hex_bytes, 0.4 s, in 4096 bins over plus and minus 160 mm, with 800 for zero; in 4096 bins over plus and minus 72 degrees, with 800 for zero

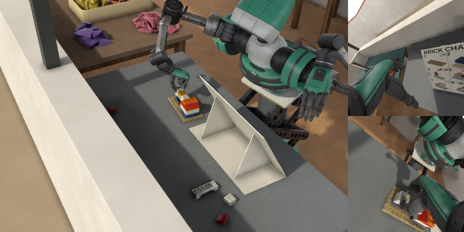R 30 1120 1587, 1 100 -2, 92 0 40, 14, tips 14 27 124, 15 67 125, 6 45 63, -10 43 56, -22 42 51. L 448 852 1107, 0 100 0, 44 0 90, 96, tips 15 12 123, 21 -106 124, 4 -106 125, -13 -107 122, -28 -104 102. Base. Camera 1189, 0 63 78, 100 0 0

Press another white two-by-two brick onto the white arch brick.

7FB7E6813800800800FFF800800800800800800800800800800800800800800800800800800800800800000800800800800800800800800800800800800800800800800800800
